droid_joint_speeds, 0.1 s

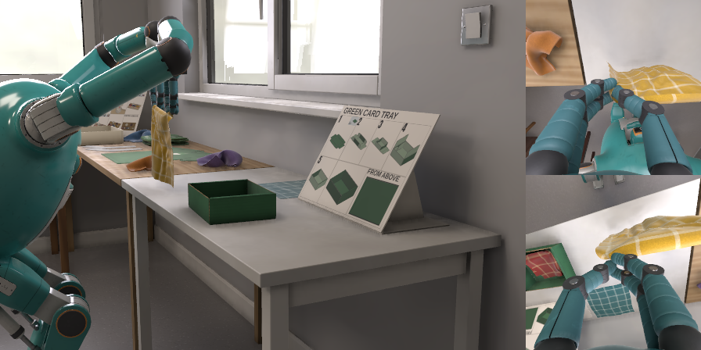R joints 147 52 -70 97 119 -104 1, 444 -34 255, 0 0 -100, 14 99 0, 0, tips 0 -4 146, 12 5 147, -12 1 147. L joints 157 73 -86 107 -56 100 -21, 442 149 255, 1 0 -100, -1 -100 0, 0, tips 0 5 146, 12 -3 147, -12 -5 148. Torso joints 272. Base. Camera 26 -1835 365, 36 92 -17, 93 -37 -1

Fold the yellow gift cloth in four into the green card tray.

[0.08, 0.08, 0.08, 0.09, 0.13, -0.08, 0.10, 1.00, 0.000, 0.000, 0.000, 0.000, 0.000, 0.000, 0.000, 0.000, 0.000, 0.10, -0.03, 0.08, 0.02, 0.12, 0.07, 0.13, 1.00, 0.000, 0.000, 0.000, 0.000, 0.000, 0.000, 0.000, 0.000, 0.000, 0.000, 0.000, 0.000, 0.00]
